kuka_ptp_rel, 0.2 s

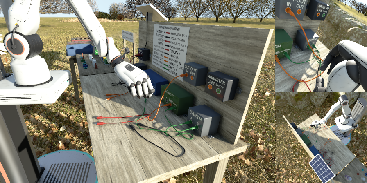R joints 5 16 135 64 -25 -13, 592 -93 134, 21 7 -97, 70 -70 11, 9, tips 24 45 155, 25 89 156, 9 62 106, -14 57 94, -31 55 85. Torso joints 591. Base. Camera 520 -806 495, 6 91 -42, 100 -7 0

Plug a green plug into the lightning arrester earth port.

PTP_REL {A1 -2.51, A2 0.41, A3 1.80, A4 -12.78, A5 1.12, A6 11.84}
